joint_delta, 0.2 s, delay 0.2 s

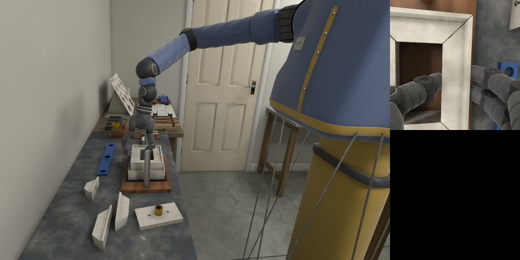R joints 76 56 -102 112 -55 -16 142, 678 -263 87, 16 21 -96, 99 -4 16, 28, tips 0 -25 176, 15 25 178, -15 25 178. Torso joints 897. Camera 671 725 551, -22 -92 -33, -97 20 9

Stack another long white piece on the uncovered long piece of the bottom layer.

R500502502501502505499485t500525489i500478492m500481493
